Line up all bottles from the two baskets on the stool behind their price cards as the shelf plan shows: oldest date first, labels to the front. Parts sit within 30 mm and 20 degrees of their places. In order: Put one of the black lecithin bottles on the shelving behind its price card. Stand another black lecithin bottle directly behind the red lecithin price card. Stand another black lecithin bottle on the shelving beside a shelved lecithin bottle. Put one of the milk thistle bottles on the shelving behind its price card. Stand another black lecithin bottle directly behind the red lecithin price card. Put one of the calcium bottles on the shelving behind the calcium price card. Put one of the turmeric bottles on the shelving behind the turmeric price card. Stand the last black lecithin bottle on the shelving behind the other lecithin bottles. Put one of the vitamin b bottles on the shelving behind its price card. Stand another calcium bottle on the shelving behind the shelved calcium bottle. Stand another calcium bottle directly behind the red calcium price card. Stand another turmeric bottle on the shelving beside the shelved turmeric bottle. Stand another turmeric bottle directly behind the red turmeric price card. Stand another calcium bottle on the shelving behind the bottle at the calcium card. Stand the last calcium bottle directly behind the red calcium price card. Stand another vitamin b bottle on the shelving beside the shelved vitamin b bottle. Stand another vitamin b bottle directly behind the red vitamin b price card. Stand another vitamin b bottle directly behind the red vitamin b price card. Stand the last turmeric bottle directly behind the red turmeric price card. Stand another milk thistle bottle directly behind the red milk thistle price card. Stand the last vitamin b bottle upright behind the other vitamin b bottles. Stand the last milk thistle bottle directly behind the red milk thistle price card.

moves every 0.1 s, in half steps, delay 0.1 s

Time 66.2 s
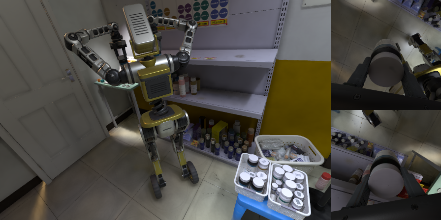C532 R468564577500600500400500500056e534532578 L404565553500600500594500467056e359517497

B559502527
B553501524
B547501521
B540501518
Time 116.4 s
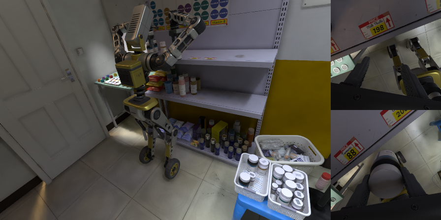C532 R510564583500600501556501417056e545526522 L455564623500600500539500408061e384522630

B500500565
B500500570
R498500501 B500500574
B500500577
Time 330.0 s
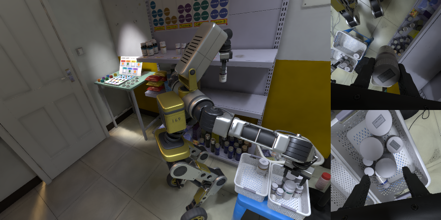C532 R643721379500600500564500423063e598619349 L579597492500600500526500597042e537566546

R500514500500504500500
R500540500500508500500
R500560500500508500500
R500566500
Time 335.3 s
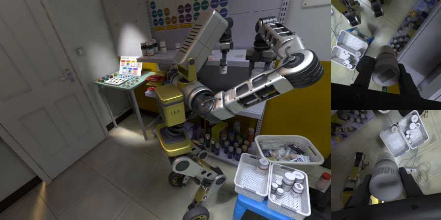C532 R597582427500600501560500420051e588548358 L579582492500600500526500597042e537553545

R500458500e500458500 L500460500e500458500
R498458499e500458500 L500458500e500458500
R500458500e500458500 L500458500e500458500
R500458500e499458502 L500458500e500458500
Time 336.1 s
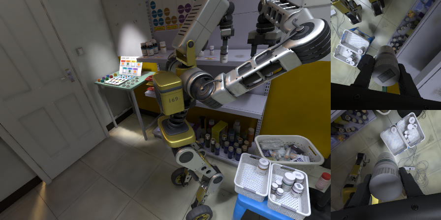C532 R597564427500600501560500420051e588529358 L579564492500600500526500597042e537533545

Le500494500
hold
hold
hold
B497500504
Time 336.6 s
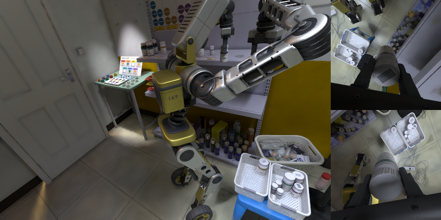C532 R597564427500600501560500420051e588528358 L579564492500600500526500597042e537533546

B488500514
L498498501 B474499529
B459498545
R494496500 B448498557
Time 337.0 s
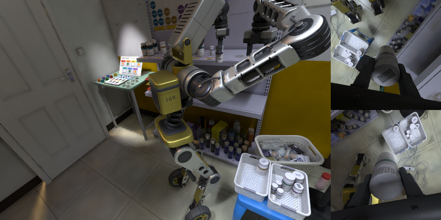C532 R589564431500600501566501425051e585528361 L565564495500600500518500598042e518533544

L494498500 B441497564
R497498501 B439496567
B441496566
L501498498 B447497560
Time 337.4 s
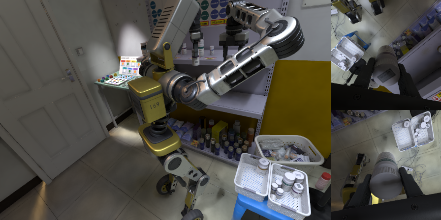C532 R563564437500600501579500439051e574528368 L528564495500600500498500600042e473533535

B456498549
B469499535
B484499519
B498500509
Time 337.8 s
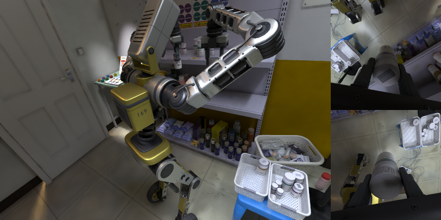C532 R549564439500600501586500448051e568528371 L508564492501600500488500599042e450533527

R507502501 L507502501500502503500 B511500510
B522500521
L502500504500500500500 B533501534
R500500503 B542502546
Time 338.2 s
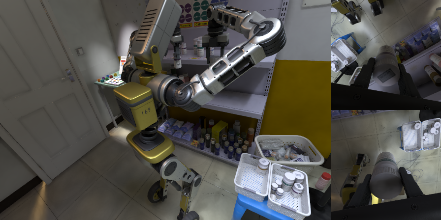C532 R554564449500600501589500454051e576528382 L509564500500600500482500598042e448532530

B551503555
R499498504 B557503562
L500500500 B562504567
B565504570
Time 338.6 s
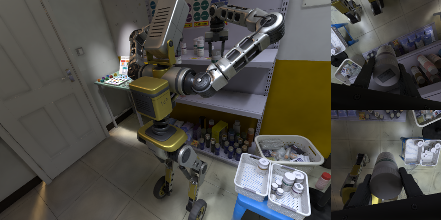C532 R563564482500600501595500470051e597528420 L510564523500600500465500594042e445533542

B567505571
L498500501 B567505571
B564504568
B559503563
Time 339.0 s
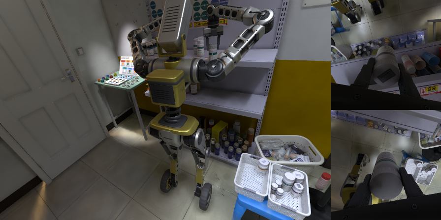C532 R567564522500600500600500491051e612528468 L506564552500600500446500584042e438533556

B552503556
B544502548
R499498498 B535501538
L501498497 B525501527
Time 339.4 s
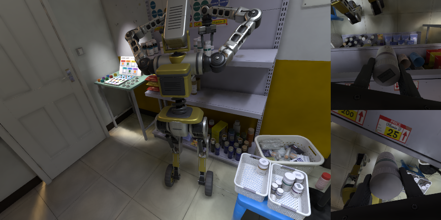C532 R564564550500600500600500506051e617528503 L499564570500600500434500575042e431533564

B514501515
R501498496
L501498496
hold
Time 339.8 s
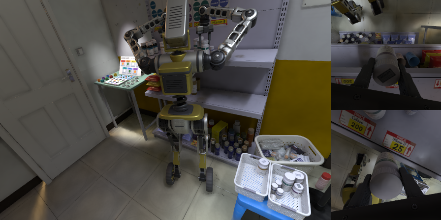C532 R563564554500600501600500508051e617528509 L498564573500600500432500573042e430533565

hold
hold
hold
hold
R500498500500530500500 L507504531500486500500
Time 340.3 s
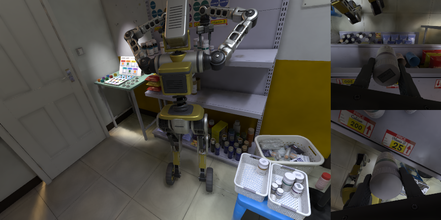C532 R563564554500600501600500508051e617528509 L498564573500600500432500573042e430532565

R500500500500560500500 L515506564500472500500
R500500500500572500500 L523510591500460500500
R500500500500572500500e493482483 L526512609500452500500e544502516
R500498500501570502500 L526514617500448500500e555502517
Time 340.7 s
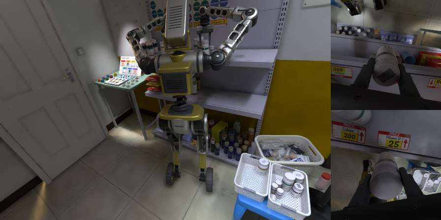C532 R563564554500600501594500467051e616525507 L501565588500600499417500556042e437534569

R500498500501570502500 L527514619502448499500e564506519
R500498500501572502500 L526520617502452499500e573512520
R500498500498572501500 L525524612502458499500e578516519
R500498500498572501500 L520530590502476499500
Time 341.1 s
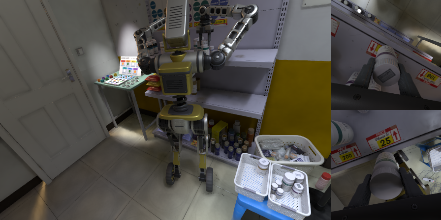C532 R563564554499600501565501424051e614522504 L506569613500600499403500523042e453536573

R500498500500572500500 L514534563
R499498498500572500500e487482483 L508532535502498501500
R499500498500566500500 L503526516
R500498500500542500500 L502514506502500499500
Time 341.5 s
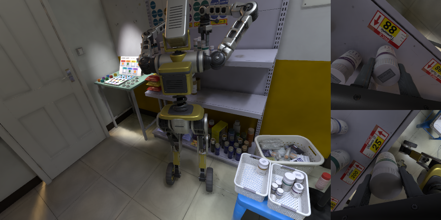C532 R563564554500600500523500403051e612519502 L509575624500600499401500516042e459540575

L501504502
L500500500
hold
L500500500500500500510
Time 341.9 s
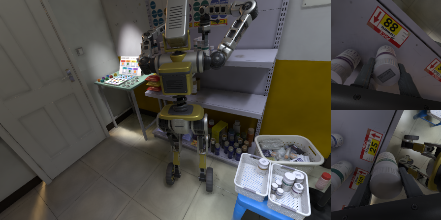C532 R563564554500600500505500400051e611518501 L509577625500600500401500516042e459540576

L500500500500500500506
hold
hold
R500496500500496500500 L499494498
R500470500502466499500 L499468496
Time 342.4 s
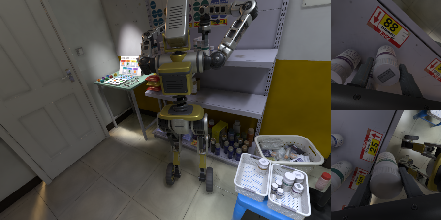C532 R563564554500600500505500400051e611518501 L509577625500600500401500516048e459540576

R500444500502432499500 L499438490
R500428500503412497500e495498510 L494426473
R501426502507406496500e490496509 L488434453
R502426506511406495500e491496511 L480452427e443460477
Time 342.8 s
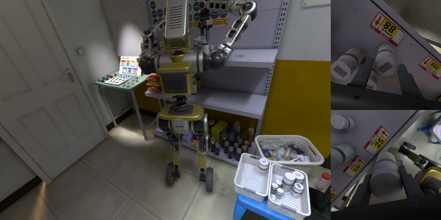C532 R563552554500600503553502415051e610518503 L508565621500600500401500516048e459534572

R503430512512406492500e490498515 L478474404e419460472
R504436522514406490500e487498520 L474494389e410472472
R506444534515406487500e483498522 L472508383e415486475
R508458550513406486500e477492519 L472514383498500499500e424494475
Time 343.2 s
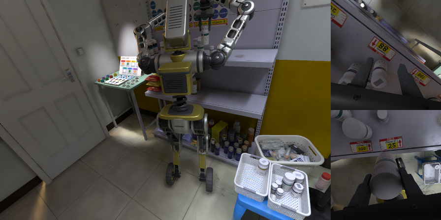C532 R564539557500599511592504462051e609517505 L504560603500600501401500516048e446528568

R511468559508406483500e470486517 L474516385e434496476
R513480565507406481500e469490524 L477516392e447496476
R512490569507406481500e472496527 L480512410e460496478
R512498569506406479500e477504534 L489508447
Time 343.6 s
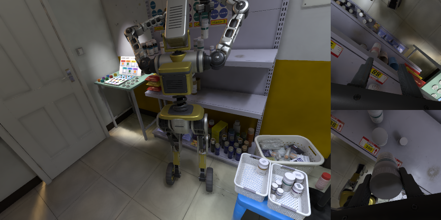C532 R566531571501598519592492538051e601516512 L498563577500600501401500516048e429527561

R515500571506406477500e478512540 L496502480
R513502571506406477500e478516544
R513504571504408478500e472516546
R512512567501408477500e471518544
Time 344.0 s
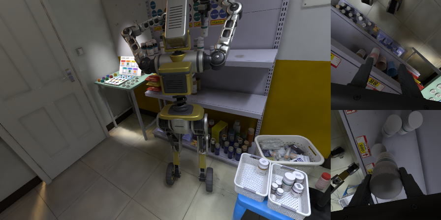C532 R569531586501597524545478587051e596518521 L498564572500600500401500516048e428527560

R512524563500410477500e473522543 L500502500
R508542550494410479500e482528539
R506556534486412481500e488530537
R502566522481410485500e492534536
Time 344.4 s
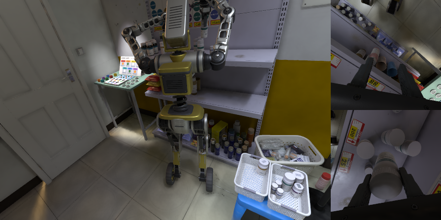C532 R570537597501597522487478597051e592522528 L498564572500600500401500516048e428527560

R501572518480408487500e492536536
R501576516480406489500e494540531
R501576512483414492500e504538526
R501574510487448498500e511538517
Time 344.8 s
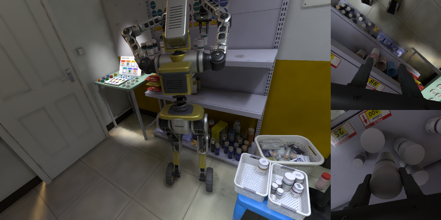C532 R571552601500600508427495568051e590530535 L498564572500600500401500516048e428527560

R500572508490482501500e515534514
R501556504
R500536500498500501500
R499516498
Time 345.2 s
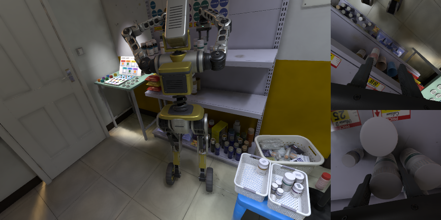C532 R571567603500600500413500549051e593537539 L498564572501600500401501516048e428527560

hold
hold
hold
R500504500500500500510
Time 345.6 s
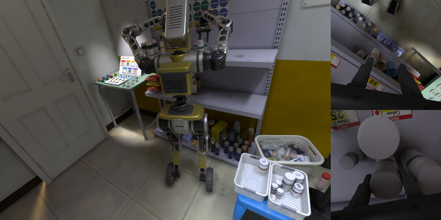C532 R571569603500600500413500549051e594538539 L498564572501600500401501516048e428527560

R500504500500500500506
hold
hold
R500484500
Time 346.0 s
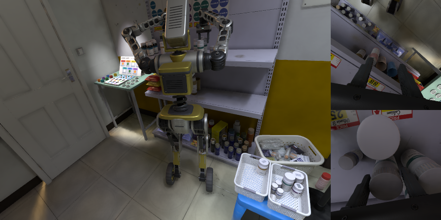C532 R571570603500600500413500549057e594538539 L498564572500600500401500516048e428527560

R500454500498500501500
R497438490
R493440475
R492452452e520464467
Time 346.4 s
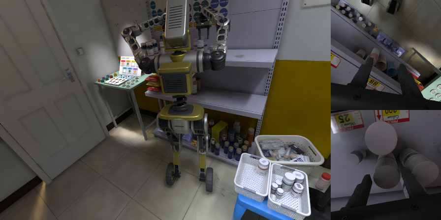C532 R570559601500600500413500549057e590534538 L497564572501600500401501516048e428527560

R488468424e551454439
R483488401e566452418
R479510387e568464413
R479524385e566482420
